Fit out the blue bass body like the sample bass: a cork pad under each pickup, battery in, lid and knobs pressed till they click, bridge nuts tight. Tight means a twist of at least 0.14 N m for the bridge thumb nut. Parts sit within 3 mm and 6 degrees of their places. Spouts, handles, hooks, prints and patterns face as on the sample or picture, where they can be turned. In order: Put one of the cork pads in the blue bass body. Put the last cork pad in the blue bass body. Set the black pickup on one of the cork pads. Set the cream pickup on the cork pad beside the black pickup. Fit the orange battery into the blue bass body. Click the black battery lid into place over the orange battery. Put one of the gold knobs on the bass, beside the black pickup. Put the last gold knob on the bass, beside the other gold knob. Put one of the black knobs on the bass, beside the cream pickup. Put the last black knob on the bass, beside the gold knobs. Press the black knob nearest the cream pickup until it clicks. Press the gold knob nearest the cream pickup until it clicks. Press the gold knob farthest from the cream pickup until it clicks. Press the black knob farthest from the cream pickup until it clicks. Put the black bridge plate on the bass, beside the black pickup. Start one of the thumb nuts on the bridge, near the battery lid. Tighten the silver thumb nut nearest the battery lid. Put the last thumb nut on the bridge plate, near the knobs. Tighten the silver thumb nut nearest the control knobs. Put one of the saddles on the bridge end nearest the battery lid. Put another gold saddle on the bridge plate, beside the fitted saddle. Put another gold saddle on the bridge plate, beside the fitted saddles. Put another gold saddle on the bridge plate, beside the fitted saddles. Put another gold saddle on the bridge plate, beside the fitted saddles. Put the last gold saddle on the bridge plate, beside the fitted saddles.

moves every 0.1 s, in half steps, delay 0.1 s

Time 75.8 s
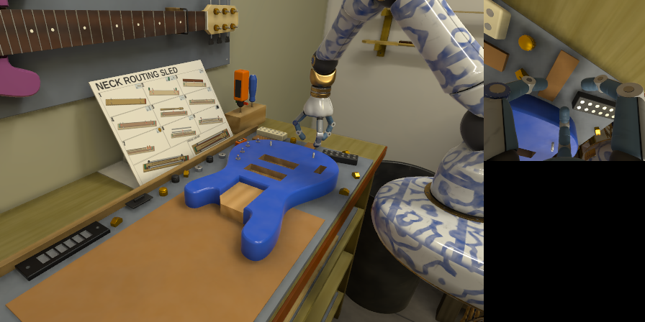C527 R564602486500600500584500446057t500463638i531518638m468519638e574491421

hold
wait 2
R500500500
R496504501
R494506502
R492506503
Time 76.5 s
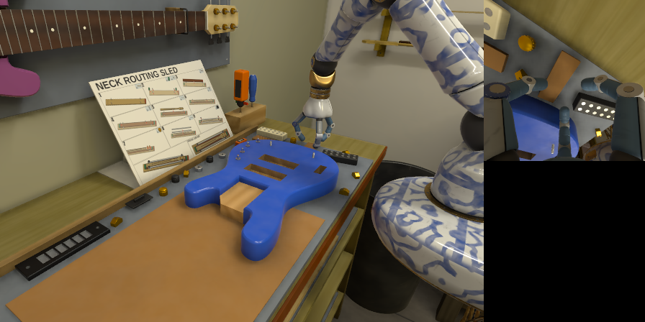C527 R563603486500600500584500446057t500463638i531518638m468519638e574491421

R492504501
R494504500
R496506501
R498508501
R500510500
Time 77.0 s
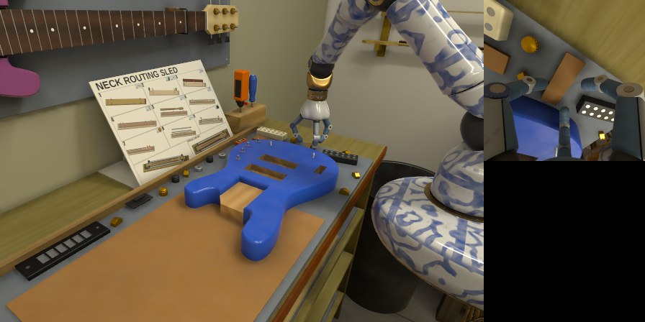C527 R561604486500600500584500446057t500463638i531518638m468519638e572493422

R500510500
R500508500
R500508500
R500508500500498500500
R500508500
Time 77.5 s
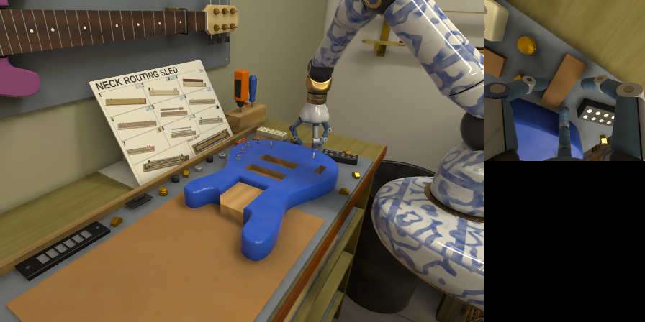C527 R561607486500600500584500446057t500463638i531518638m468519638e572494423

R500510500
R502510499
R500508500
R500504500
R500504500
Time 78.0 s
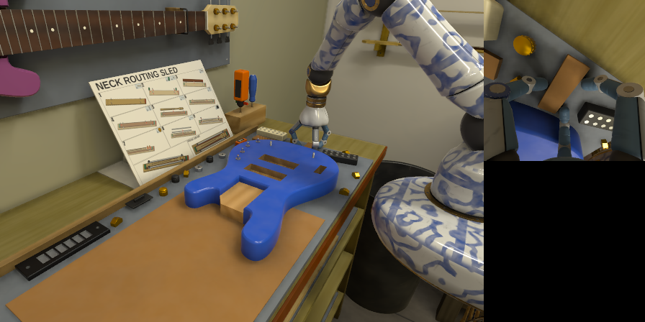C527 R561609486500600500585500447057t500463638i531518638m468519638e571495424

hold
R500504500
hold
R500500500
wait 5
R502502499t500502498i498498497m502498497
R502506499t500505495i496497495m504497495
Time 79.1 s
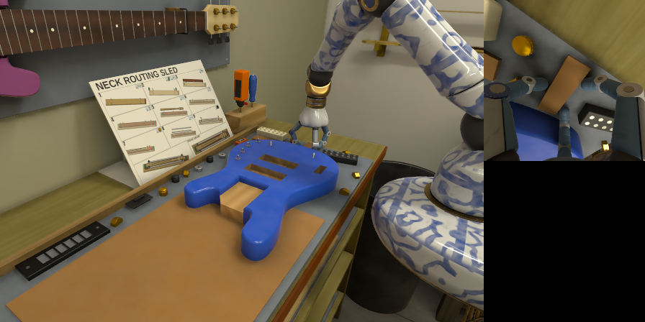C527 R561610486500600500585500447057t500464638i531518638m469519638e571495424

R500506500
R500504500i496498498m504498497
Rt500498502i496498499m504498498
R500500500t500497503
Rm503498499
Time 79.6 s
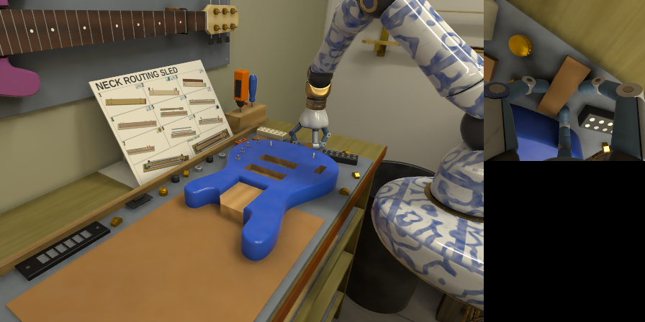C527 R561611486500600500585500447047t500466635i526516633m474516633e571496425

Ri495497499m504497500
Rm504497500
Ri496497500m504497500
Ri496497500m504497500
Ri496497500m505497500
Ri495496499
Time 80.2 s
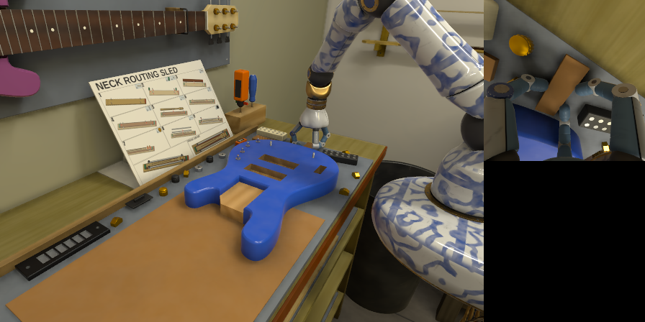C527 R561611486500600500585500447042t500465636i522514633m478513633e571496425

Ri495496499m505496499
Ri495496499m505496499
Ri500499499m505496499
Rt500506497i498497498m502497498
Rt500509495i496496496m504496496
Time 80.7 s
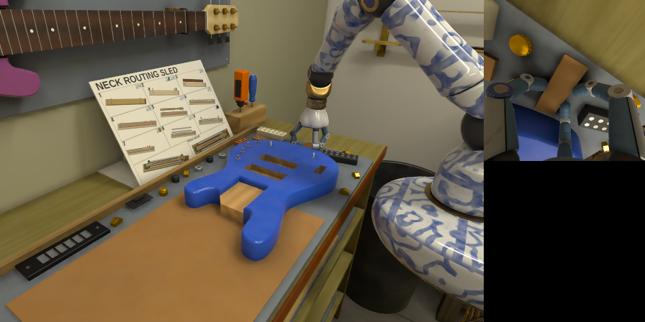C527 R562611486500600500585500447037t500464636i518512633m483512634e571496425

R498502501500500500500t500511494i493494495m506494494
Rm506494495
R500494500t500509496m506494495
R500486500
R500480500
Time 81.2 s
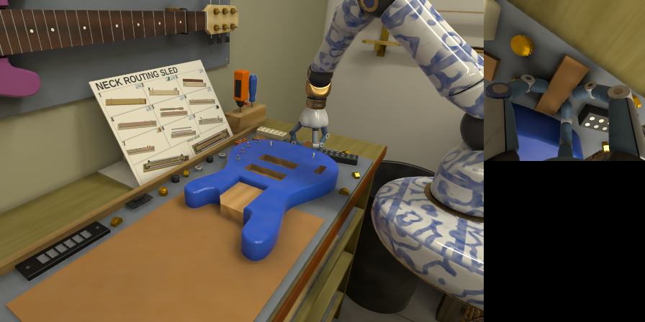C527 R561610486500600500585500447033t500466634i515513632m485513631e571496424

R500474500
R500464500m503493498
R497450497500498500500
R491434488500482500500
R484428480500462500500
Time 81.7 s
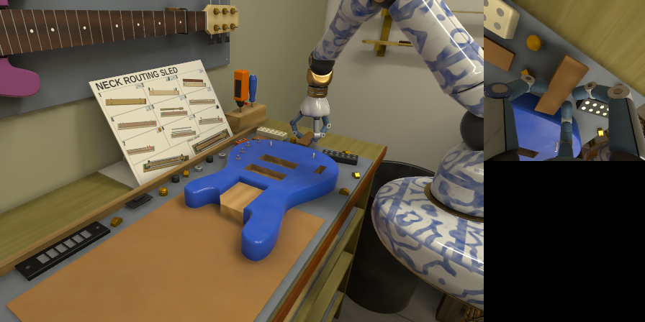C527 R561600486500600500586500448033t500466634i515513631m486513632e573491421

R468448458499442498500
R452476439499428498500
R443494429499416498500
R442498427497410499500
R442500427498408501500
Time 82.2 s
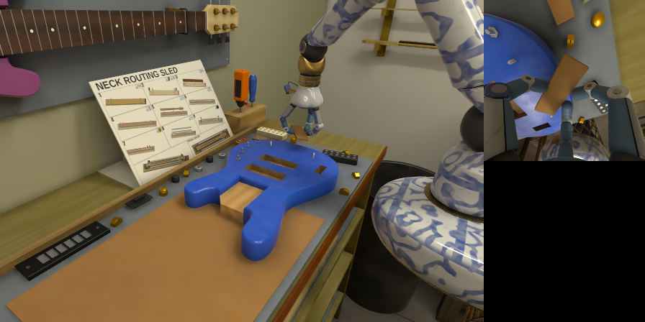C527 R550590471500600501599499510032t500465634i514513631m486513632e579483411

R442502427498412501500
R445502429498420501500
R448504434498428501500
R457508445500446500500
R465512457500466500500
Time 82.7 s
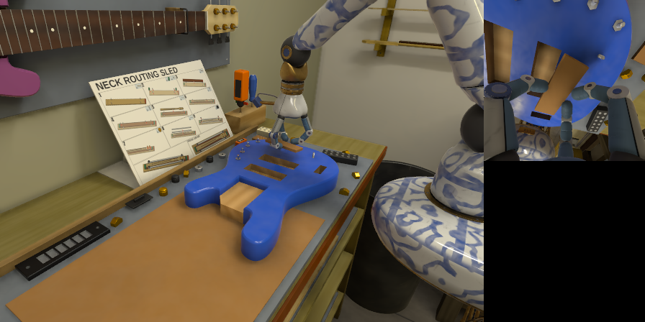C527 R535591453500600500565500576032t500465634i514513631m486513632e581481406

R480514473498484501500
R491514486
R496516495
R499516498
R500512500
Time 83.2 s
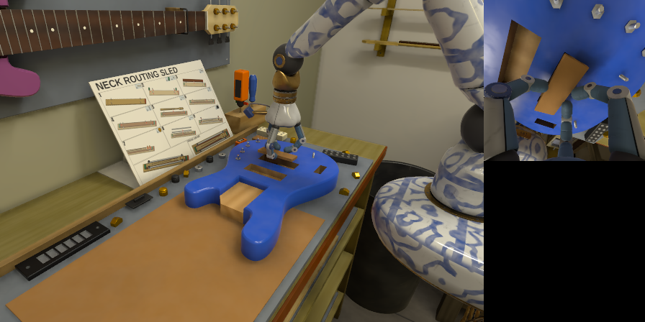C527 R530595447500600500556500583032t500465634i514513631m486513632e578482405

R500506500
R500502500
hold
hold
R503504501
R504508501498502501500
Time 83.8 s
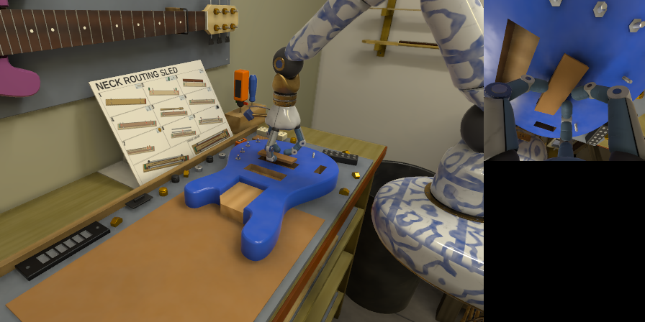C527 R530597447500600500557500582032t500465634i514513631m486513632e577483405

R506508500
R506508500498500501500
R504506499
R502506499
hold
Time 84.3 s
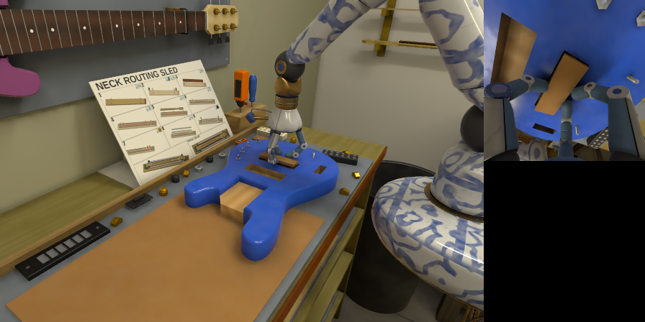C527 R532599447499600498557502582032t500465634i514513631m486513632e577483406

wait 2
Rt500504499i499497499m501497498
R500498500t500501500i499500500m501500500
Rt500499501i501500500m499500500
Rt500499501i502501500m498501500
Rt500498503i503501500m497501500
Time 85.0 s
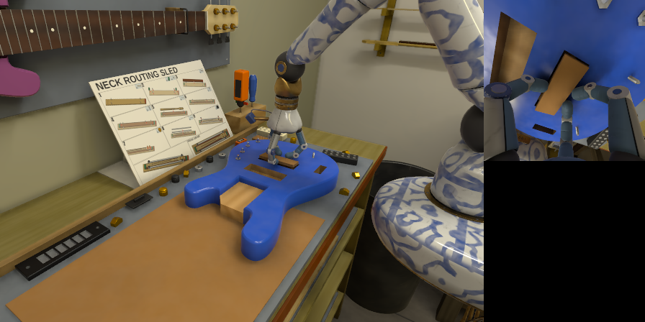C527 R532599447499600498557502582033t500465634i514513631m487513632e577483406

Rt500497504i503501500m497501500
Rt500494509i512505504m488505502
Rt500489510i518507512m481508512
Rt500482508i521509514m478509514
Rt500472505i520509510m481508510
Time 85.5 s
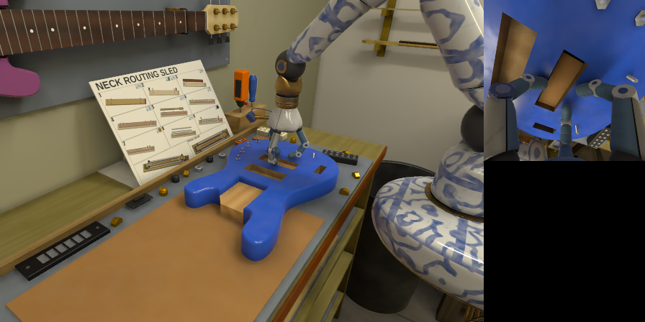C527 R532598447499600498557502582048t500463640i524517636m476517635e577483406

Rt500466502i520510505m480510505
Rt500465499i527514503m472514503
Rt500466496i534517500m466518500
Rt500485499i538519497m461520497
Rt500499502i534517493m463519493
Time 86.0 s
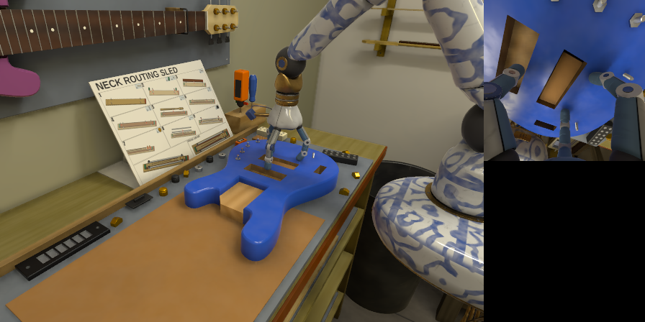C527 R532596447499600499557502582100t500426645i543526646m458526646e578483405

Rt500508504i508505498
Rt500509502i492496502m480513492
Rt500507501i486493504m487511493
R507508502t500505500i485492504m491509495
R502502499i481493505m511496504
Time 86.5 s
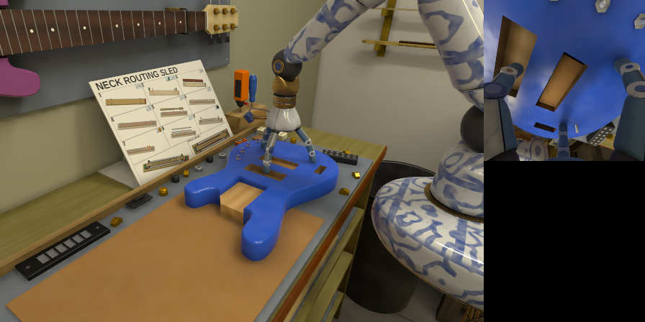C527 R531598447501600499557500582142t500424646i577541642m420544641e576484406

R501498497t500502501i486495506m515494508
R504494499t500505502i485493506m519491509
R504492499i489494505
R500490500m511494504
R499486504498492501500t500503501i494497502
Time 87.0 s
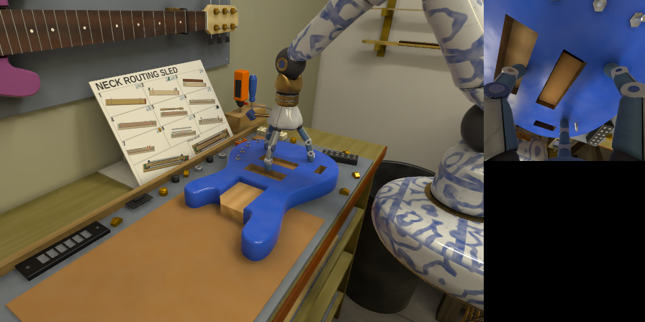C527 R532597447499600499557501582131t500429648i563536647m433539648e578482405

R500478513500478500500t500503500i496498501m505497501
R501476525500464500500t500504501i495497501m505497501
R502480540500450500500t500495498i506503497m495503497
R504486552501438497500t500495499i506503498
R501490557502430499500t500494498i507504497m495503497
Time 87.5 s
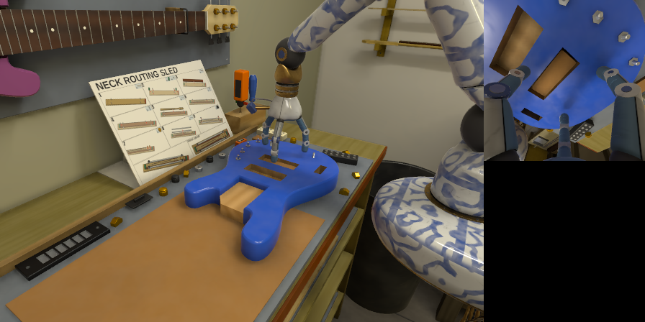C527 R532592451499600499539501592116t500433649i556532650m442534650e580482408

R501494557502424499500t500498499
R502496559502418499500
R502496559501414497500
R502498559501412497500
R504500558501408497500
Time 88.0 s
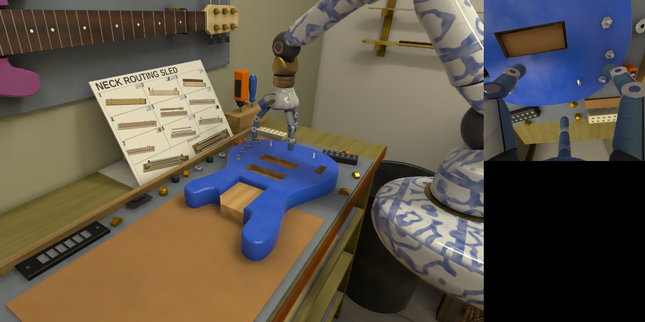C527 R533589469501600501462500593130t500427646i563536646m436537647e581485419

R502500559501406497500
R502500559501406497500
R501500557501408497500
R503502556501408496500
R504502558501410496500
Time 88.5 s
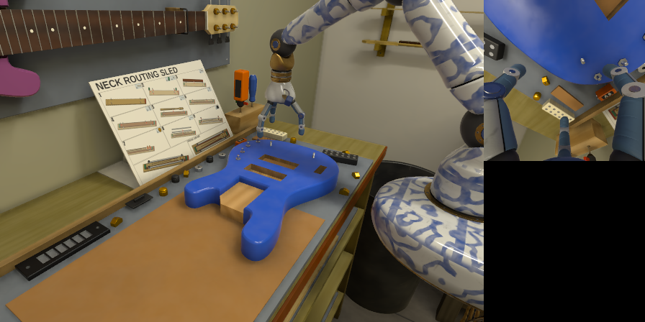C527 R533589485502600503405502530130t500427646i563536646m436537647e583491431

R502504559499412496500
R502506559499418496500
R501508557501424497500
R501510557501428497500
R503516554501436496500
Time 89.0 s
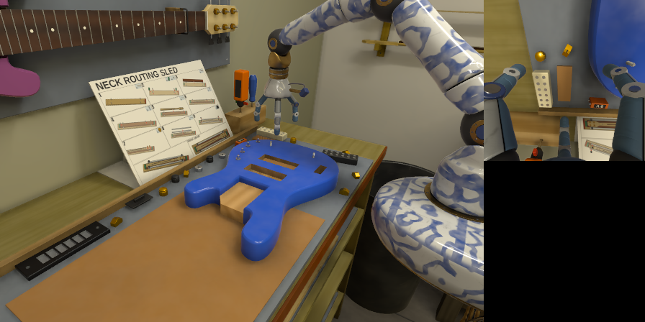C527 R534591501504600504412505452130t500427646i563536646m436537647e584499443

R503522550501444496500
R502526540499460498500
R501526527500480500500
R501524515
R499518504
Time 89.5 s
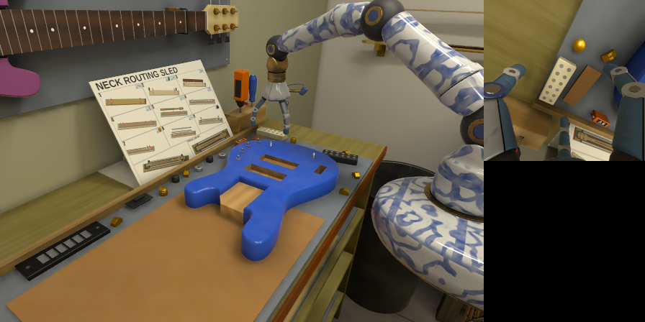C527 R535596512504600505440506420130t500427646i563536646m436537647e584510452

R499514503
R500514500
R500512500
R500508500
R500506500
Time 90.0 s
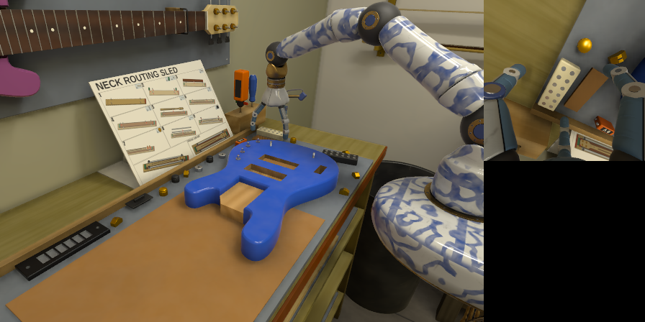C527 R535601513504600505441507420130t500427646i563536646m436537647e584512453

hold
hold
hold
R500502500
R503504501
R503506503
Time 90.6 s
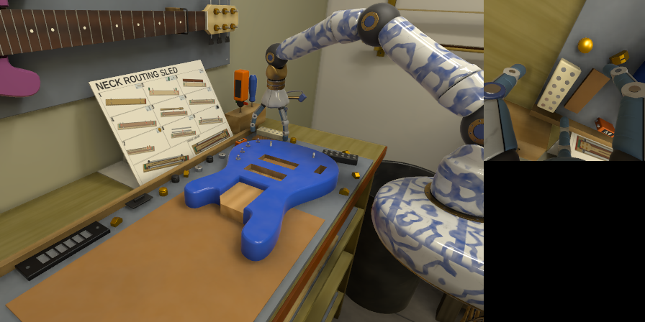C527 R535602514504600505441507420130t500427646i563536646m436537647e583513453

R504508505
R503508503
R503510501
R502510499
R500510500
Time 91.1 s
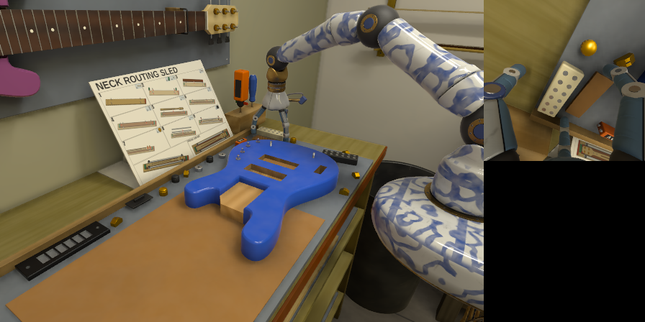C527 R536604514504600505441507420130t500427646i563536646m436537647e584514454

R500508500
R500506500
R500504500
R500504500
hold
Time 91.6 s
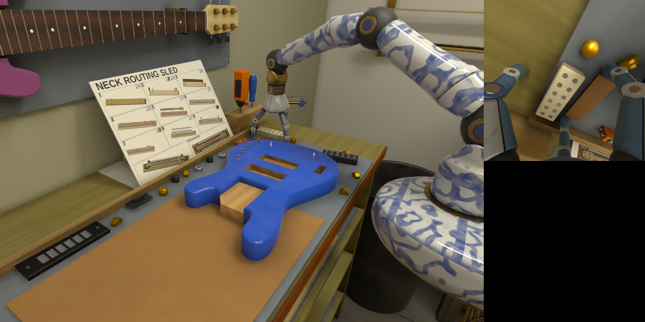C527 R536606514504600505441507420130t500427646i563536646m436537647e583515454

R500502500
R500504500
R500504500
R500500500m500499500
hold
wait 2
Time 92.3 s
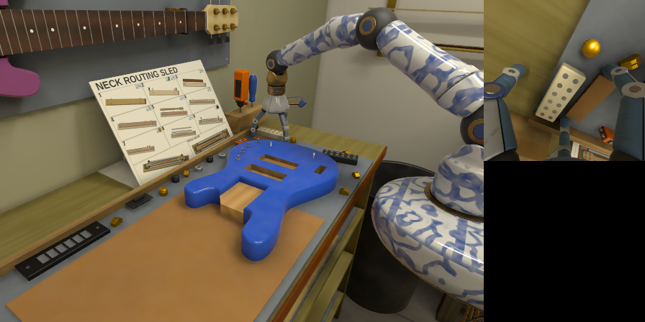C527 R536607514504600505441507420130t500427646i563536646m437537647e583515455

hold
hold
R502498499
hold
R500498500
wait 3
Rt500506500i495497500m505498500
Rt500511500m510495500
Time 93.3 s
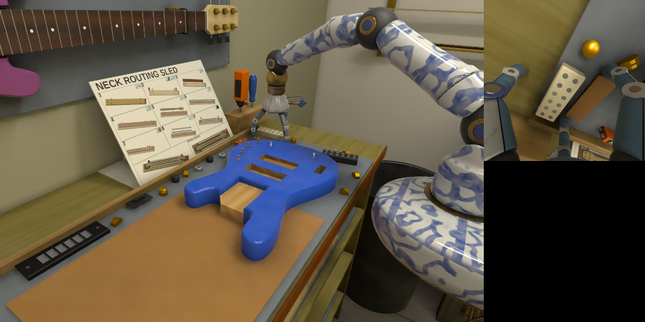C527 R536607514504600505441507420130t500427646i563536646m436536647e583515454

Ri495497500
Rt500501500i495497500m504498500
Rt500498500i499500500m499501500
Rt500499500
Rt500502500
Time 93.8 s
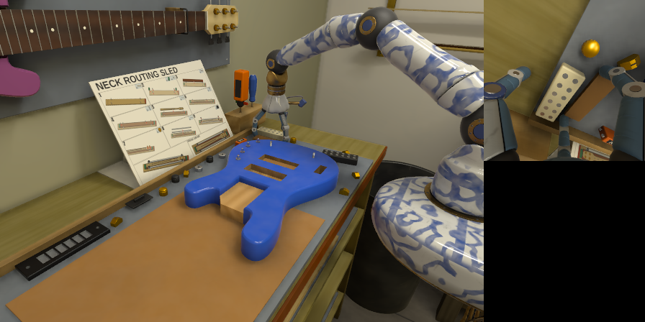C527 R536607514504600505441507420118t500434646i559533646m441533646e583515454

Rt500501501i497499501m502499501
Rt500503501i492496501m507496501
Rt500506501i487493502m512494502
Rt500508500i485492501m515493501
Rm514494501
hold
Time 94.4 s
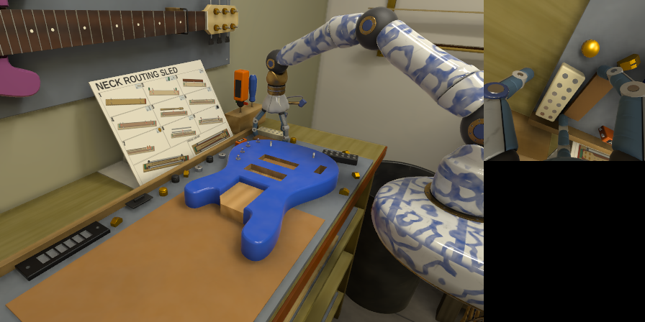C527 R536607514504600505441507420110t500441647i557530647m442530647e583515454

hold
hold
hold
R499500496
R495500491502498499500
R491500488
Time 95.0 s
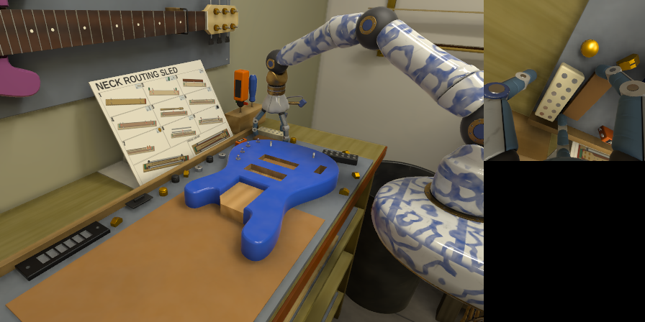C527 R536607514504600506441507420107t500444647i557528647m442528647e583515454

R491500486
R491500486
R491500486
R495500491
R499500496
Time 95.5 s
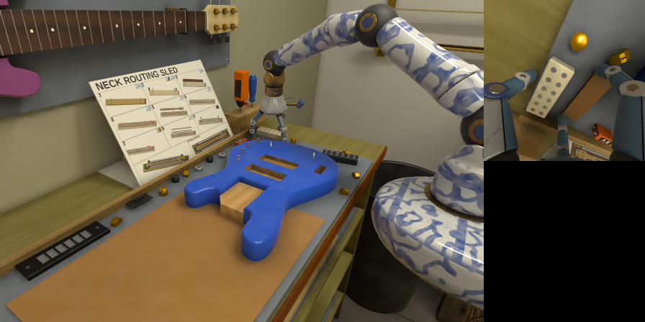C527 R533607510505600506442508419107t500444647i557527647m442528647e582513453

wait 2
Rt500499500i489497501m512497501
Rt500493500i496502501m505501501
Rt500486500i504506501m497506501
Rt500485500i507508500m494507500
Rt500490499i506508499m494508499
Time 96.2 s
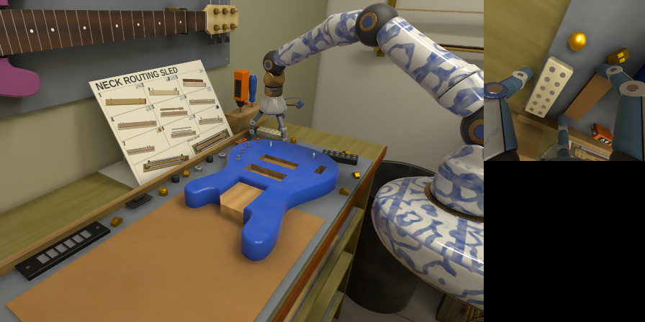C527 R533607510504600506442508419117t500434647i559531647m441531647e582513452

Ri503505499m495506498
Rm498503499
Rt500499500i500501500m501500500
Rm501499500
hold
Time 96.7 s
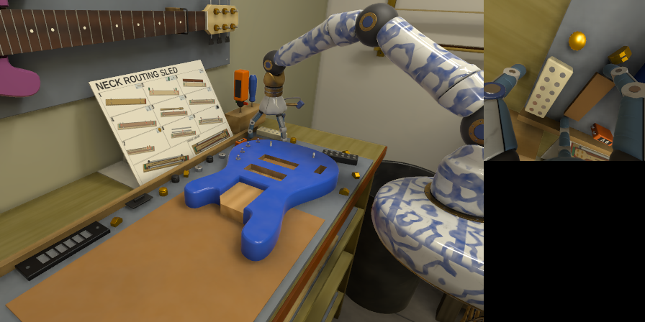C527 R533607510504600506442508419131t500427646i563537646m436538646e582513452

R500498500m500499500
hold
R500494500
R500490500
R500486500
R500482500
